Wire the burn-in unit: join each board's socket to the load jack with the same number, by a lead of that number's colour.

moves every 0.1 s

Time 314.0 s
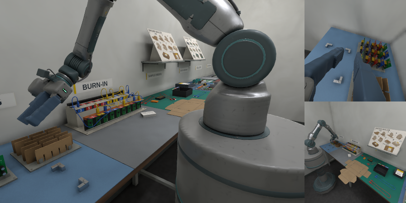C515 R401552360457559431418506557032e485439385

R481504446486508496500
R485503457488507497500
R490502471491505498500
R494501482495503499500
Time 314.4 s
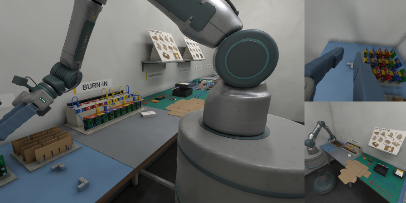C515 R395554344453550427424519562032e478443377

R498500492
R501499497499500500500
hold
hold
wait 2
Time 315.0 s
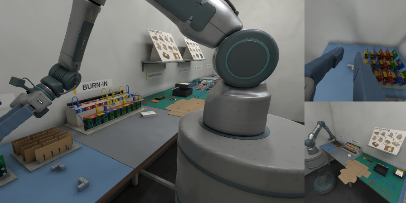C515 R395554342453550427424520562032e478443376

hold
R502498501
hold
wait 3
B496494500
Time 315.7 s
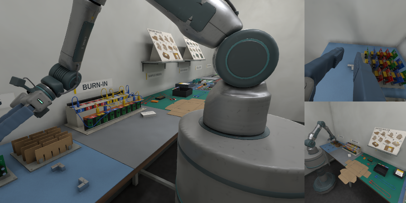C515 R395554343453550427424520562032e478443376

B490484500
B483471500
R504497502 B477461500
B472453500
